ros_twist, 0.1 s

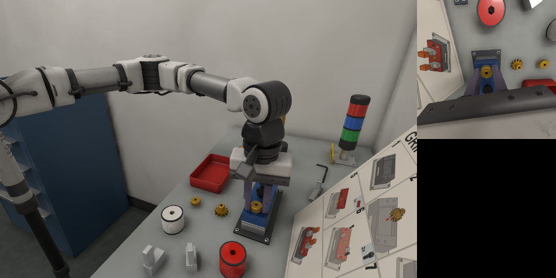R 749 -116 76, 0 0 -100, -90 43 -1, 25. Base. Camera 594 -459 409, 14 89 -44, 99 -17 -2

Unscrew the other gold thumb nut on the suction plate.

twist: {linear: {x: 0.000, y: 0.000, z: 0.000}, angular: {x: 0.00, y: 0.00, z: 2.09}}
gripper: {position: 0.000}
cmd_vel: {linear: {x: 0.000, y: 0.000}, angular: {z: 0.00}}
